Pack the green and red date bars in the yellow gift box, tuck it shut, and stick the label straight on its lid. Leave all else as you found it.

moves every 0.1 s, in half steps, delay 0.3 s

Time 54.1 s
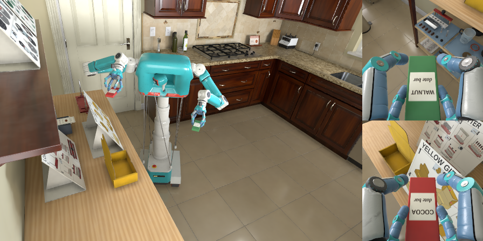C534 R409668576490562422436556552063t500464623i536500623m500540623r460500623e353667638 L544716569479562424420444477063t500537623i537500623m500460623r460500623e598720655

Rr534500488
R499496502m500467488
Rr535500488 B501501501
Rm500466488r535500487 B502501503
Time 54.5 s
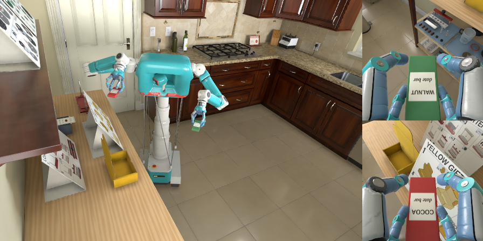C534 R410669576491562422435556552063t500464623i536500623m500540623r460500623e353667638 L544716569479562424420444477063t500537623i537500623m500460623r460500623e598720655

B504501505
Rm500465487r536500487 B505501508
B506501510
R499496504r537500486 B508501511
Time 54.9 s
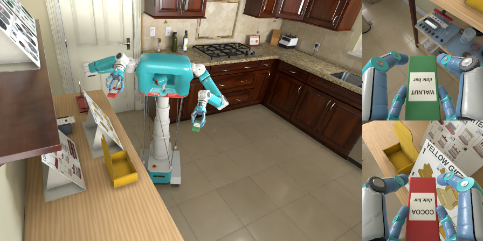C534 R410668575491562422435556551063t500464623i536500623m500540623r460500623e353667637 L545716568480562424420444476063t500537623i537500623m500460623r460500623e598720654

Rm500464486 B509502510
B509503509
Rm500463485r538500485 B509503509
B509504510
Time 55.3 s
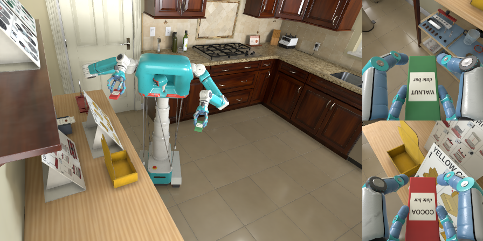C534 R415669569494562421433556549063t500464623i536500623m500540623r460500623e355667629 L550716567483562423421444473063t500537623i537500623m500460623r460500623e600720655

Rm500462485 B509504509
B509505509
B507505507
B506506507
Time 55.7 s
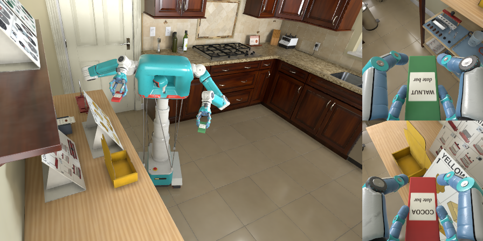C534 R420669562497562421431556546063t500464623i536500623m500540623r460500623e358667619 L555716565486562423423444470063t500537623i537500623m500460623r460500623e601720655

B505506507
B504507505
B503507504
hold
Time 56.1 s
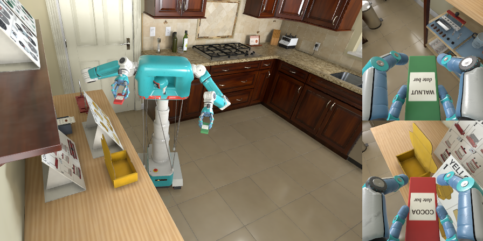C534 R423669557499562421430556544063t500464623i536500623m500540623r460500623e360667612 L558716564488562422423444468063t500537623i537500623m500460623r460500623e602720655

B499507502
B503507508
B508507514
B506508508
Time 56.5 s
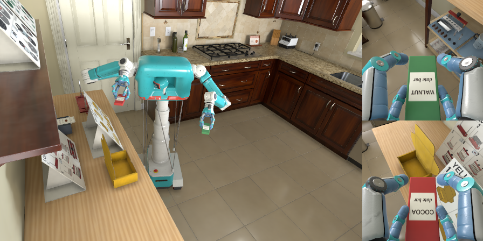C534 R424668555500562421430556544063t500464623i536500623m500540623r460500623e361667610 L559716563488562422424444468063t500537623i537500623m500460623r460500623e603720654

hold
hold
B499507502
B500507504
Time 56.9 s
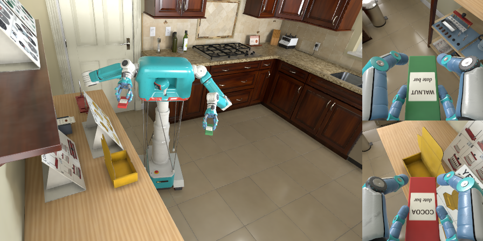C534 R429669549502562422428555542063t500464623i536500623m500540623r460500623e364667604 L564717561490562422425444465063t500537623i537500623m500460623r460500623e604720655

B500507505
B501508506
B502508506
B502508505
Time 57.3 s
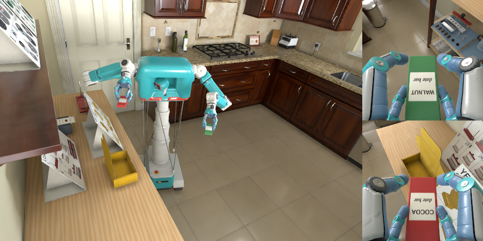C534 R430669548502562421428556542063t500464623i536500623m500540623r460500623e364667602 L564716561491562422425444465063t500537623i537500623m500460623r460500623e604720655

B502508505
B503509506
B504509507
B504510506
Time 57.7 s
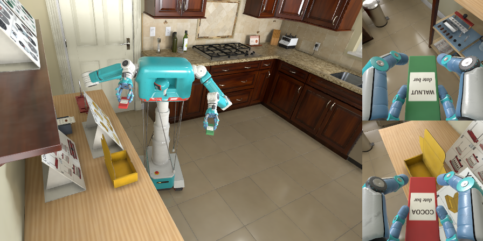C534 R432669546504562421427556540063t500464623i536500623m500540623r460500623e366667598 L567716561492562422425444463063t500537623i537500623m500460623r460500623e605720655

B504510505
B505510506
B506511507
B506511506
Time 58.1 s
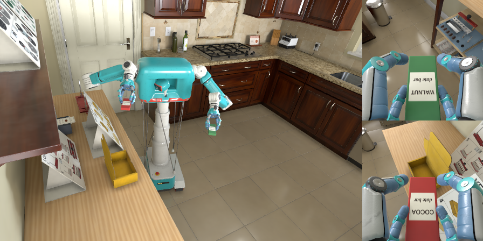C534 R436669542506562422426556538063t500464623i536500623m500540623r460500623e369667592 L570716561495562421427444461063t500537623i537500623m500460623r460500623e606720656

B506512505
B506512504
B506513504
B507514505
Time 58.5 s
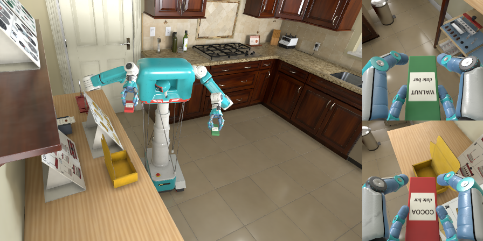C534 R443669536509562422425556535063t500464623i536500623m500540623r460500623e373667583 L576716560498562421428444458063t500537623i537500623m500460623r460500623e607720657

B508514505
B508515501
B507515500
B507516500
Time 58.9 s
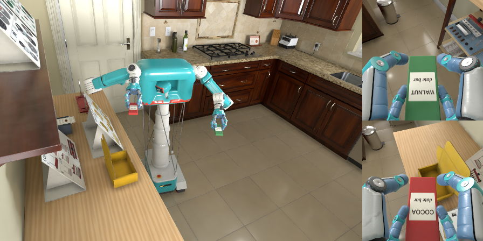C534 R450669530513562422423556532063t500464623i536500623m500540623r460500623e378667574 L582716561501562421430444455063t500537623i537500623m500460623r460500623e609720658

B508516503
B509517501
R502498499 B509517498
B508518497
